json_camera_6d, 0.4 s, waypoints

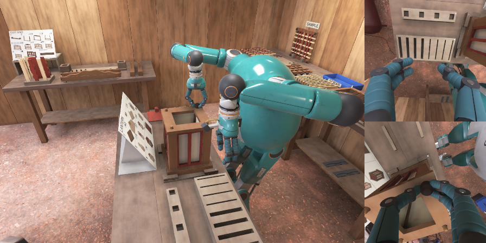R 74 -87 1126, 6 86 52, 99 1 -14, 15, tips 0 -16 144, 12 17 145, -12 16 146. L 139 104 729, 1 85 53, -22 -52 83, 49, tips 0 34 145, 12 -33 146, -12 -32 146. Base. Camera 766, -1 -85 -53
{"right": {"position": [0.074, -0.087, 1.126], "rotation": [0.123, -0.518, 0.846, 0.991, 0.015, -0.135], "gripper": 0.015, "thumb": [0.000, -0.016, 0.144], "index": [0.012, 0.017, 0.145], "middle": [-0.012, 0.016, 0.146]}, "left": {"position": [0.139, 0.104, 0.729], "rotation": [-0.976, 0.124, -0.176, -0.215, -0.515, 0.830], "gripper": 0.049, "thumb": [0.000, 0.034, 0.145], "index": [0.012, -0.033, 0.146], "middle": [-0.012, -0.032, 0.146]}, "base": [0.000, 0.000, 0.000]}

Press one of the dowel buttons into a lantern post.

{"right": {"position": [0.067, -0.142, 1.122], "rotation": [0.153, -0.513, 0.845, 0.987, 0.033, -0.159], "gripper": 0.029, "thumb": [0.000, -0.026, 0.144], "index": [0.012, 0.026, 0.146], "middle": [-0.012, 0.026, 0.146]}, "left": {"position": [0.139, 0.104, 0.729], "rotation": [-0.976, 0.125, -0.176, -0.215, -0.515, 0.830], "gripper": 0.049, "thumb": [0.000, 0.034, 0.145], "index": [0.012, -0.032, 0.146], "middle": [-0.012, -0.033, 0.146]}, "base": [0.000, 0.000, 0.000]}
